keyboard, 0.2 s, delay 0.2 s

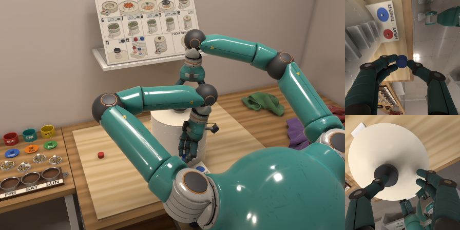R 74 595 1073, -3 100 1, 99 3 -13, 60, tips 0 -39 146, 12 38 147, -12 37 146. L 55 703 882, -23 97 -5, 21 0 -98, 18, tips 0 18 145, 12 -18 146, -12 -17 147. Base. Camera 874, 1 52 85, 100 -1 0

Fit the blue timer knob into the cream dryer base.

R> z3 L> d20 f14 w22 e18 x15
